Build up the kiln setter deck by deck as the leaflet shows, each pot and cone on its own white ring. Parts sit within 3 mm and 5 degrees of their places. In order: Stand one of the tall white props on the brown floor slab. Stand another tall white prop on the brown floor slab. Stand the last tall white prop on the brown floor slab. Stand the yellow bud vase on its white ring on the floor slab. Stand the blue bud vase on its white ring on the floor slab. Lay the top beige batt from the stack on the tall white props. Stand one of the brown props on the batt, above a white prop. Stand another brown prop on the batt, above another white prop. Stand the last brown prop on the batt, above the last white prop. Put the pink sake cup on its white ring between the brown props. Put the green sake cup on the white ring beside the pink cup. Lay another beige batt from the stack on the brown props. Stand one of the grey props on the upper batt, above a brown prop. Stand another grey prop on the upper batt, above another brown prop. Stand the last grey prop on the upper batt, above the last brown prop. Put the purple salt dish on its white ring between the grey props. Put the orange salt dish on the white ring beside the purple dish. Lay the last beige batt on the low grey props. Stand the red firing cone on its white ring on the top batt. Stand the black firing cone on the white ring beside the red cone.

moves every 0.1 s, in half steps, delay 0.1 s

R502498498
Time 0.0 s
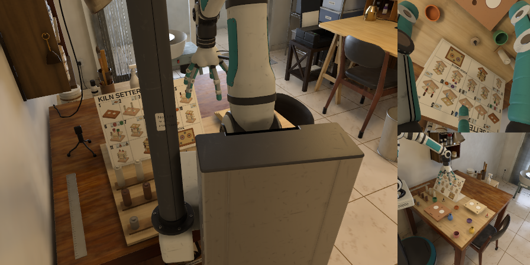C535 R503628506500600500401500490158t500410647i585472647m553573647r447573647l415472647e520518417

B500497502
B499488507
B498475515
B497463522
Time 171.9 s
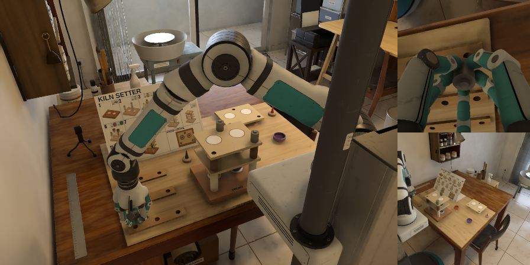C535 R444697421500600500427499568022t500481646i519494646m512516646r489515645l482494646e516561412

R576428540
R580430542t500512493i483505490m490485490r510486491l517505490
R582432543t500514492i480506488m488483488r511484489l519506488
R584432543t500516491i478507486m487481486r512482487l521506487
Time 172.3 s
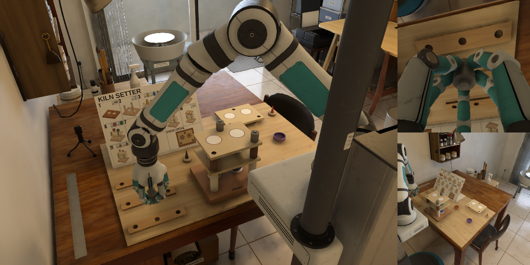C535 R461682430499600500427499568022t500481646i519494646m512516646r489515645l482494645e531546415

R584432543l522506486
R584434545t500516490i477506485r513482486
R584434545i477506486m487481486r513482487l522507486
R584434543
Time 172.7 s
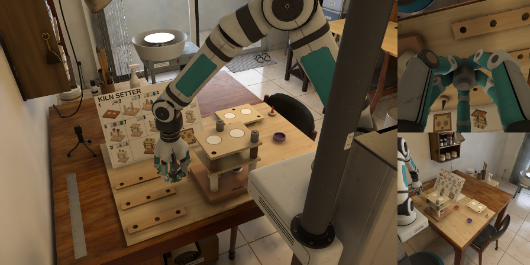C535 R478668440499600500427499568022t500481645i518494646m511516645r489515645l483494645e549535415

R584434543t500517490i476507485m486480485r514481486l523507485
R584436545t500518489i476507484m486479484r514481485
R584436545i475507484l524507484
R582440543
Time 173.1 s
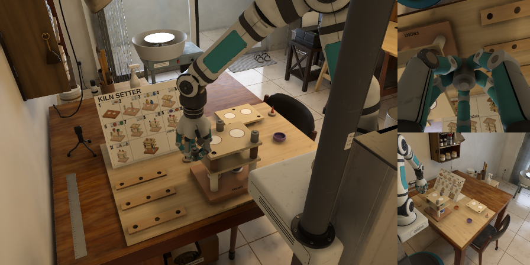C535 R496655449499600500427499568022t500482645i518494645m511516645r489515645l483494645e567528412

R567450536
R550462527
R528478515
Rt500516491i478506487m488481487r512483488l521506487
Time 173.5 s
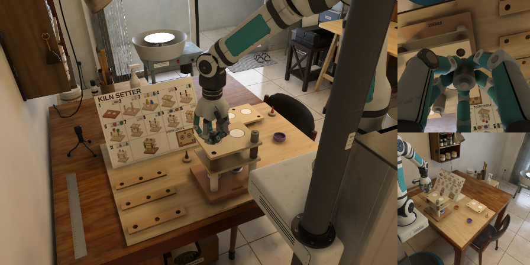C535 R506647455499600500427499568022t500482645i518494645m511516645r489515645l483494645e577526409

Rt500513493i482504490m490485490r510487491l516505490
hold
R502502500
R504526501t500513493r509487491l516505491
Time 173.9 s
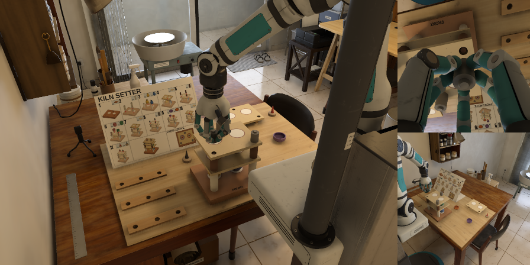C535 R506647455500600500427500568022t500481646i519494646m511516645r489515645l482494645e576526409

R504550501500500498500
R504552501
R502538500t500515492i480506488m489483489r511485490l519506489
R504526499t500517491i478506486m488481487r512483488l521506487
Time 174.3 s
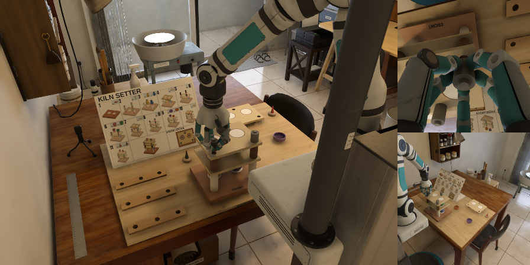C535 R506657455501600500427500568022t500481646i519494646m511516645r489515645l482494646e570528413

R504518499t500515491i480506487m489483488r511485489l519506488
R502508498t500513493i483504490m491485491r509488492l516504491
R502502500t500512493i484504491m491486491l515504491
Rt500514492i481505489m490483489r510486490l518505489
Rt500516491i478506487m488481487r512483489l520506488
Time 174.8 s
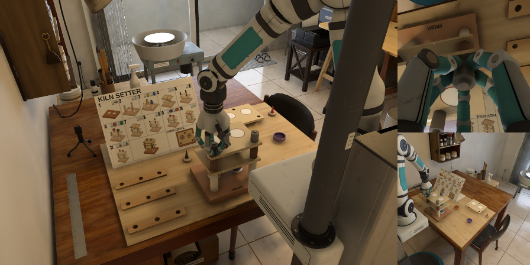C535 R507659455501600500427500568023t500481646i519494646m512516646r489516645l482494646e569528414

Rt500513493i482505490m490485490r510486491l517505490
R502500500t500505498i494502497m497495497r503495497l506502497
Rt500499500i501500500m500501500r500501500l499500500
Rr500501500
Rt500499500m500501500r500501500l499500500
Ri501500500m501500500r499501500
Rt500497500i503499500m502502500r498502500l497499500
Rt500494500i506498500m504505500r496505500l494498500
Rt500493500l494498500
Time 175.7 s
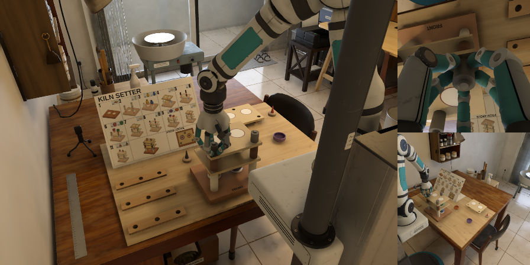C535 R506660455501600500427500568031t500476646i523493646m514519646r486519645l478493646e569528414

Rt500496501r498503501
Ri501499501r499502501l498499501
Rm500501501
hold
R502492500t500498499i502500500m501501500r499502500l498500500
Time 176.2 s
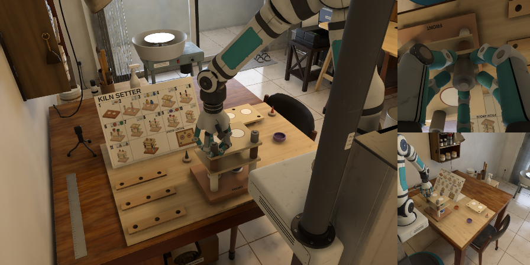C535 R506660455501600500427500568040t500472647i526491647m516523647r484522646l474491647e569528414

R506466503t500495500i505499500m503504500r497504500l495499500
R513438508t500492500i508498500m505507500r495507500l492497500
R530424525t500490500i510497500m506509500r494509500l490496500
R547426547t500489500i511496500m507509500r493509500l489496500
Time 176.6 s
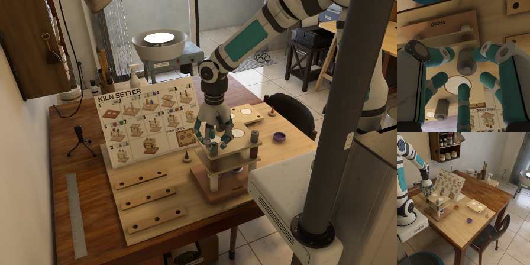C535 R509649458500600501427500568055t500464647i533489647m521529647r480528646l467489647e576526410

R564452566t500491500i509497500m506508500r494508500l490497500
R572482577i506498500l494498500
R578506580
R578522580
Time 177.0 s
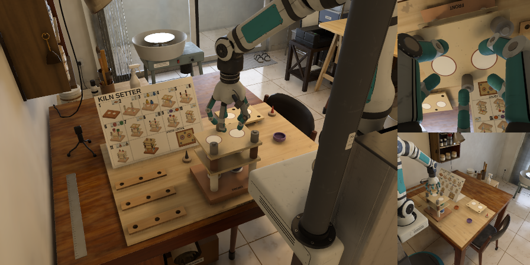C535 R523643473500600500427500568073t500455647i542486647m526536647r474536646l458486647e581526409

R578532578
R576538578
R574544578
R572548575
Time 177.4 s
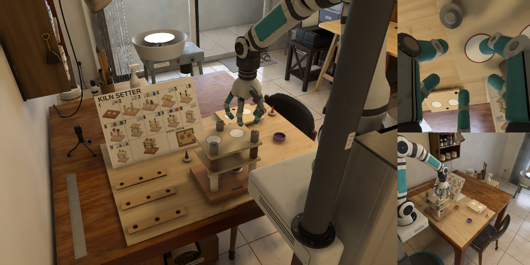C535 R539651490500600500427500568074t500455647i543486647m527537647r474536646l458486647e578527418

R573552573
R571554573
R569556573
R569558571
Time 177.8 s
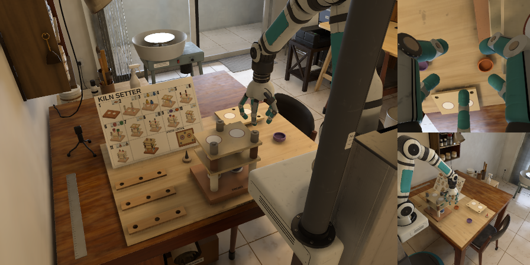C535 R553662506500600500427500568074t500455647i543486647m527537647r474536646l458486647e577532433

R569558569
R569560569
R567562568
R565564568
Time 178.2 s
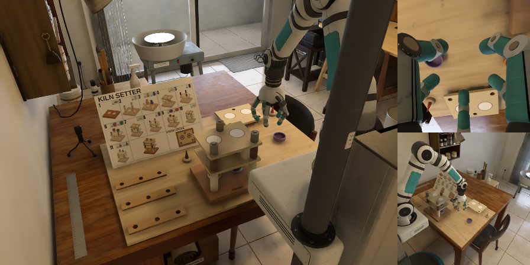C535 R568675521500600500427500568074t500455647i543486647m527537647r474536646l458486647e579540450

R566564566
R562562563
R552552554
R538538539
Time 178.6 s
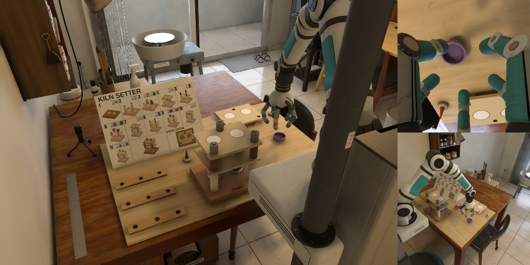C535 R580687534500600500427500568074t500455647i543486647m527537647r474536646l458486647e584551464

R519520518
R506506503
hold
hold
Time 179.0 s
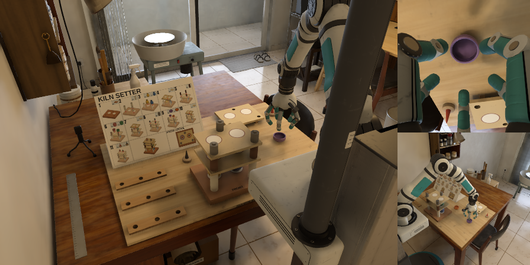C535 R583690537500600500427500568074t500455647i543486647m527537647r474536646l458486647e585553466

hold
hold
R498500498
hold
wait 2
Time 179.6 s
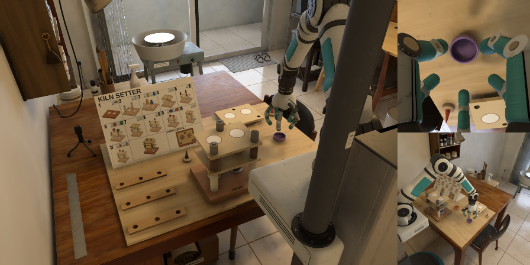C535 R583690537501600500427500568074t500455647i543486647m527537647r474536646l458486647e585553466

R502528498500500502500
R502558498
R500572498
R500566498t500502500i498501500m499499500r501499500l502501500
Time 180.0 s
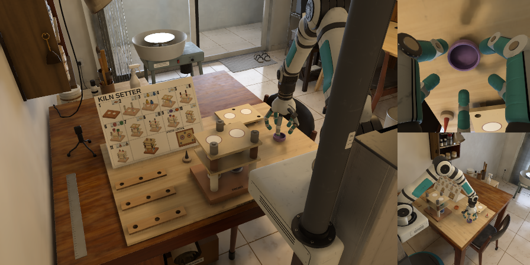C535 R583700537500600500427500568074t500455647i543486647m527537647r474536646l458486647e585559472

R500550498t500506500i495502500m497496500r503496500l505502500
R502530498t500509500i492503500m495493500r505493500l508503500
R500512498t500505500m494491500r506492500l510503500
R500502498t500505500i495501500m497496500r503496500l505502500
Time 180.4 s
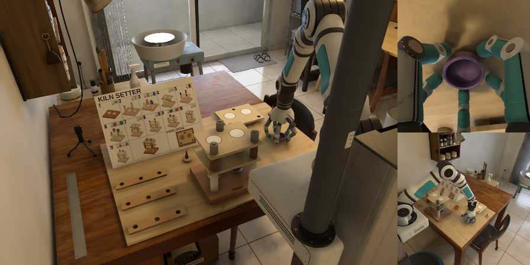C535 R583708537500600500427500568059t500463647i536489647m522531647r478530646l465489647e585564475

Rt500505500i495501500m497496500r503496500l504501500
Rt500504498i494502498m497496498r503496498l505502498
Rt500511496i485505494m491487494r509488495l515505494
Rt500501500i499500500m500499500r499500500l501500500
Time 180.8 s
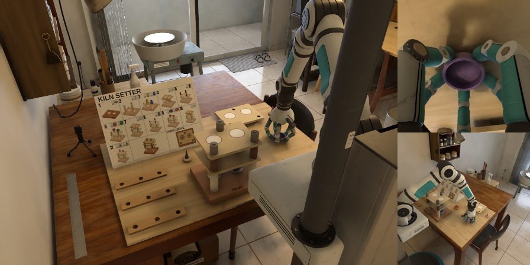C535 R583708537500600500427500568048t500468645i530490645m519527646r482525645l470490646e585564475

Rt500504500i496501499m496495499r502497500l505502499
Rt500509497i489504496m492490495r506491496l512504495
Rt500511495i485505493m490486493r509488494l515505493
Rt500508497i489503496m493490495r506492496l511504495
R500494498t500504499i493501498m495493498r504495498l507503498
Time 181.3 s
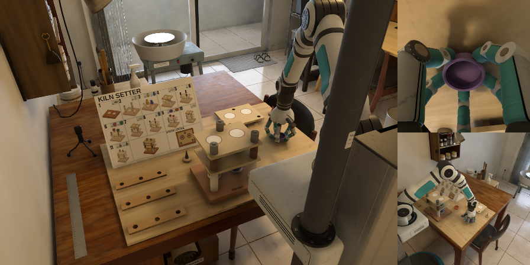C535 R583708537500600500427500568047t500469646i529491645m519526646r482525645l471490646e585564475

R500474498i494501498m496494498r503495498l506503498
R497446495r503496499
R490418490500502500500t500503498i495501498m497495498r502497499l505502498
R481402482t500502499i497501499m497496498r501498499l503502499
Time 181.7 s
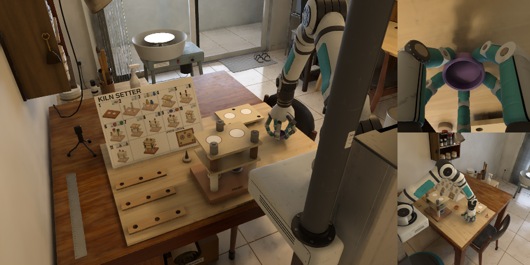C535 R582701536500600500427500568048t500468646i530490646m519527646r482525646l470490646e584557470

R470398473i498501499m498497499l502502499
R459402465t500504499i495501498m496495498r502497498l505502498
R451410457498502502500t500505498i493502497m495493497r504495497l507503497
R445418452t500506498r504494498l508503497
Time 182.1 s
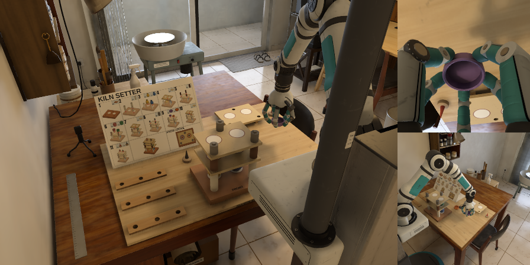C535 R575680530500600501427500569048t500468646i530490646m519527646r482525645l470490646e581544456

R440424447
R435430444500502500500i492502497m494492497r504494498l508504497
R431436441
R429440439
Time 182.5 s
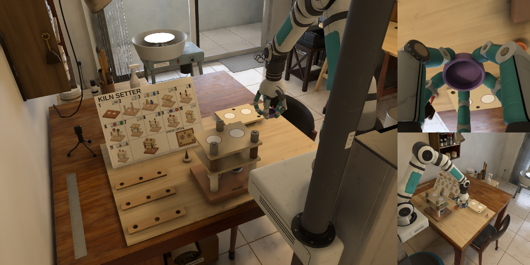C535 R561664519500600501429499570048t500468646i530490646m519527646r482525646l470490646e578535441

R428446437498502502500i493502498m495493497l507503498
R426452435t500505498
R422458434m496493497r503495498l506503498
R420460434500502500500t500504499i494501498
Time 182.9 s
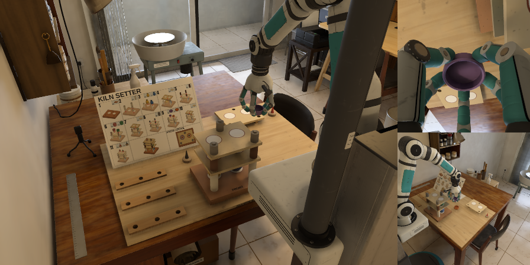C535 R545653505500600500429500571048t500468646i530490646m519527646r482525646l470490646e576530428

R420464432m496494498
R420468432r503496498l505503498
R421476430498502502500i495501498m496495498
R421480430t500503499i496501499m497495498r502497499l504503499
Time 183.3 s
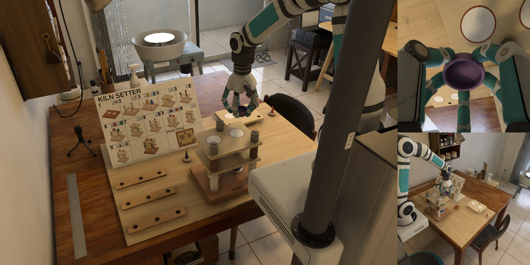C535 R528646491500600501430500572048t500468646i530490646m520527646r482525646l470490646e575528419

R418488431m497496498r501497499l504502499
R422498434i497501499l503502499
R440512447t500502499
R461522465m498496499r501498499
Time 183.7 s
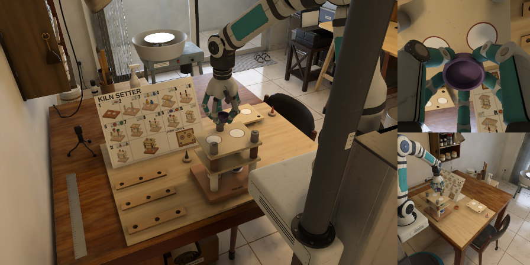C535 R511645477500600500431500572049t500468646i530490646m520527646r482525646l470490646e572528416

R483518483l503502499
Rt500503499i496501499m497495499r502497499l504502499
Rt500504499i495501498m496494498r503495498l505503498
hold
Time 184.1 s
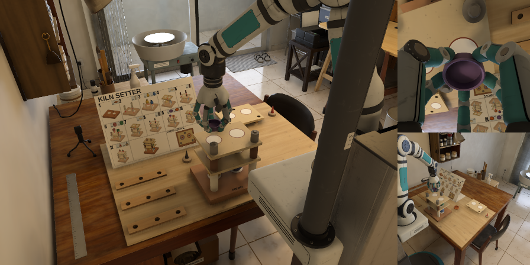C535 R507648473500600500431500572049t500468646i530490646m520527647r482526646l470490646e570528417

hold
Rt500503499i496501499m496495498r502497499
Rm497496498l503502499
R504498501t500502499i497501499r501498499
Rm497497498l502501499
Ri498501499m498497499
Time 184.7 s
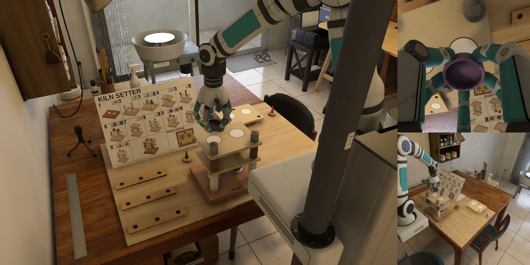C535 R507648474500600500431500572049t500468646i530490646m520527646r482526646l469490646e570528417

Rt500503499i496501499m497496498r502497499l504502498
Rt500504499i494501498m496494498r503495498l506503498
R502510498t500505498i493502497m495493497r504494497l507503497
R502532498502500500500r504494498
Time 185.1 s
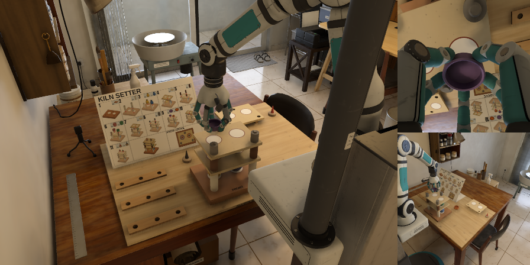C535 R507649474500600500431500572048t500468646i530490646m519527646r482525645l470490646e570528417

R503546496i494502498r503495498l506503498
R502544498
R504534499i493502498m495492497r504494498l507503498
R504522499t500505498
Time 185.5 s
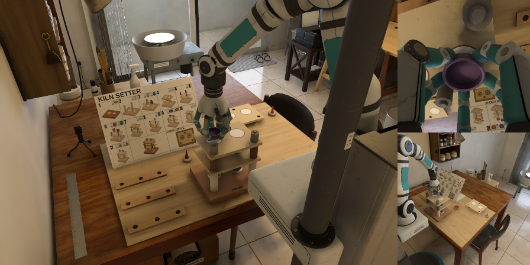C535 R507658473500600500431500572048t500468646i530490646m519527646r482525645l470490646e566530421

R502512498t500503499i496501499m497496499r502497499l504502499
R502502500t500501500i500500499m500501500r500500499l500500499
Rt500499500i501500500r500501500l499500500
Rm500501500r499501500
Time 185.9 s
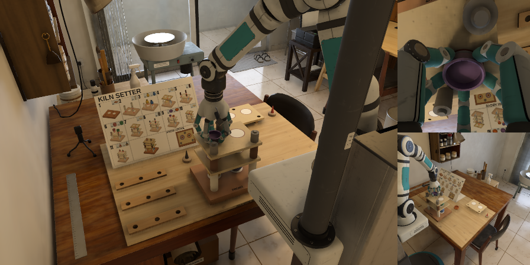C535 R507660473500600501431499572051t500467646i531490646m520528646r481526646l469490646e565530422

Rt500499500i501500500m501500500l499500500
Rt500499500i501499500m501501500r499501500l499500500
Rt500495500i505498500m503504500r497504500l495498500
Rt500492500i507497500m504506500r495506500l492498500
Ri507498500l493498500
Rr497504501
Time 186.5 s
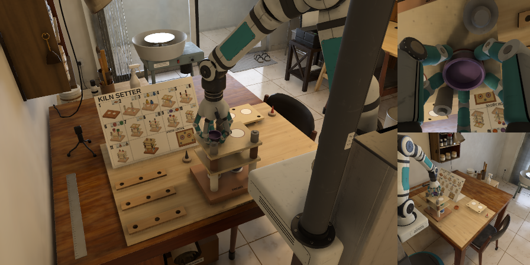C535 R507660473500600501431499572062t500461646i536488646m523532647r478531646l463488646e565530422

hold
R502498498
hold
R504482501t500497500i503499500m502502500r498503500l497499500
R505452505500498500500
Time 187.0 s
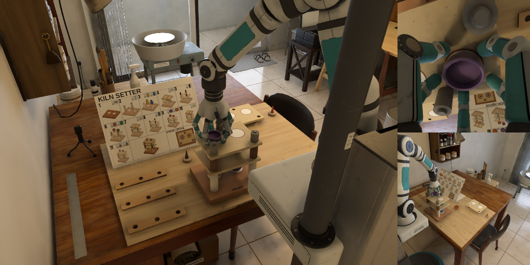C535 R507660473500600501431500572068t500458646i540487646m525534647r476534647l460487646e566530421

R510432522502492500500t500497500
R520430548500486500500
R528444576500482500500
R535468593500480498500
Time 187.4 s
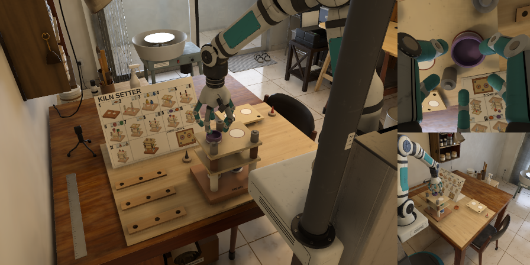C535 R510646481499600501426499567074t500455646i542486646m527536647r474536647l458486646e570529420

R538494598500478498500
R536514599500476500500
R534532595500476500500
R533548589500476500500
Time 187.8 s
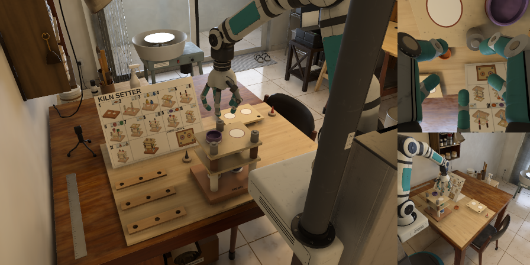C535 R517646502500600500415500553074t500455646i542486646m527536647r474536647l458486646e567533431

R531564578502474500500
R529574570502474500500
R524584559502476500500
R520592548502478500500
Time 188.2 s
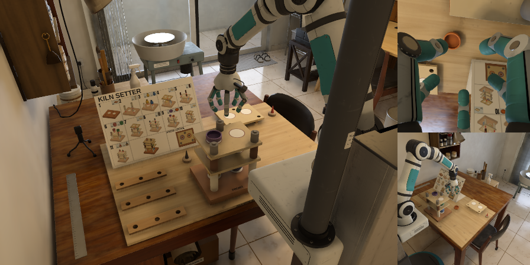C535 R523660519500600499407500537074t500455646i542486646m527536647r474536647l458486646e563541447

R514598535502478498500
R510602524502480500500
R508592514502484500500
R505572505502490500500
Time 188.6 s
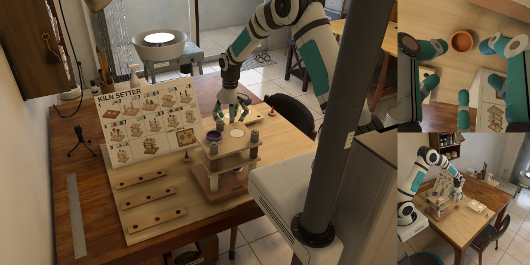C535 R525682526500600499402500522074t500455646i542486646m527536647r474536647l457486646e559552459

R502546500502494500500
hold
R502502498
hold
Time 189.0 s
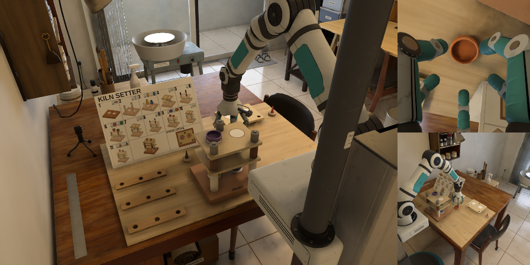C535 R526690527500600500402500518074t500455646i542486646m527536647r474536647l457486646e558555462

hold
R500528498
R500558498
R500572498
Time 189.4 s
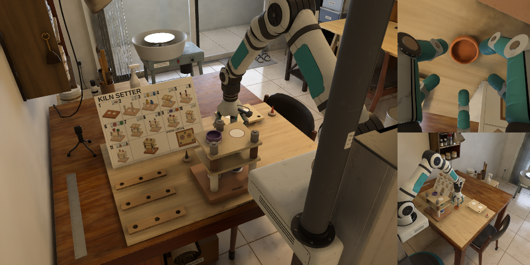C535 R526694526500600500402500518074t500455646i542486646m527536647r474536647l457486646e556559464

R500566498500498500500t500501500i499500500m499499500r501499500l501500500
R502550498t500505500i496501500m497496500r503496500l505501500
R502532498t500508500i493502500m495493500r505493500l508503500
Rt500510500i490503500m493491500r506491500l510503500
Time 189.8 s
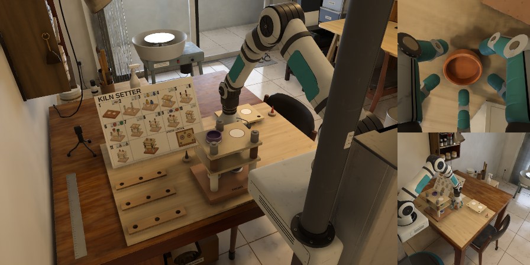C535 R525707526500600500402500517068t500458646i540487646m525534647r475534647l460487646e554566469

R502502498t500504500i496501500m497496500r503496500l504502500
Rt500504500i496501500m497496500r503496500l504502500
Rm498497499r502497499l503501499
Rt500510497i487504496m491488495r509488495l514504495
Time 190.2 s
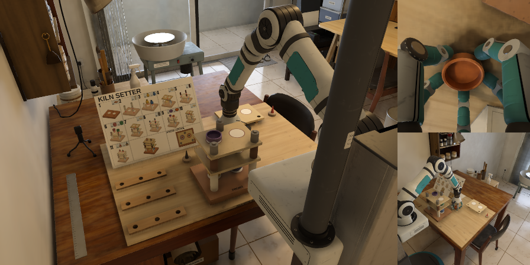C535 R525708526500600500402500517052t500465646i534489646m520527647r480528647l467490646e554566469

Rt500517493i477508490m485480489r515480489l524507489
Ri478507490l522507490
Rt500508497i488504495m492490495r507491495l512504495
Rt500506498i490503496m493492496r506493496l510503496
Ri491503497m494493497r506494497l509503497
R502494498t500505498i491502497m494494497r505494497
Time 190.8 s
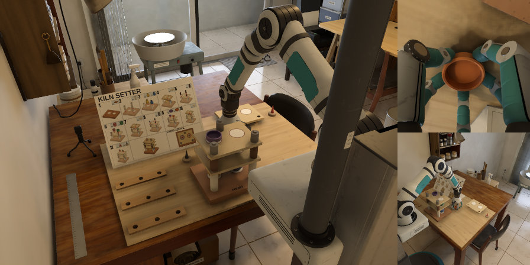C535 R525708526500600500402500517045t500468646i531490646m518524646r482524645l470490646e554566469

R502474498i492502497l509503497
R502452500r505495497l508502497
R502434500t500505498m495494497
R502426498
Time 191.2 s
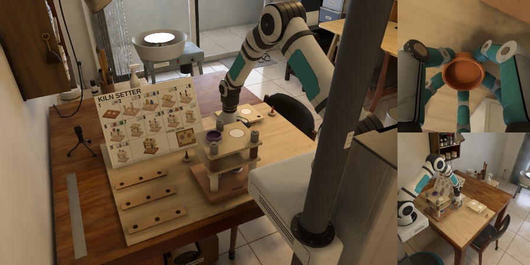C535 R525700526500600500402500517046t500468646i531490646m518524646r482524645l469490646e555561465

R503414496500502500500
R503404492500504500500
R503396484500506500500
R504396476498506500500
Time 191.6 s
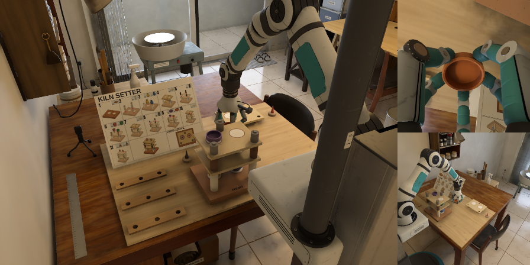C535 R525680525500600501402500520046t500468646i531490646m518524646r482524645l469490646e560549456

R504398466498508500500i491502497m494494497l509502497
R506404454500508500500
R507412438500508500500
R507422426498508500500
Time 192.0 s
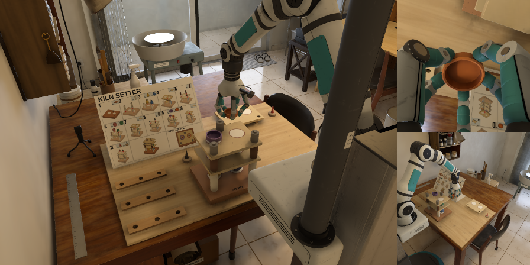C535 R526660515500600501403500526046t500468646i531490646m518524646r482524645l470490646e566538442

R509436414498508500500
R508450408500506500500
R509464400498506500500
R509478400498506500500
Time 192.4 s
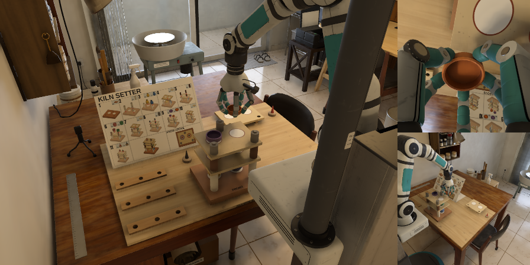C535 R527649496500600501405500531046t500468646i531490646m518524646r482524645l470490646e573529424

R508490418
R506498440498502502500
R505500468498502502500
R504500489
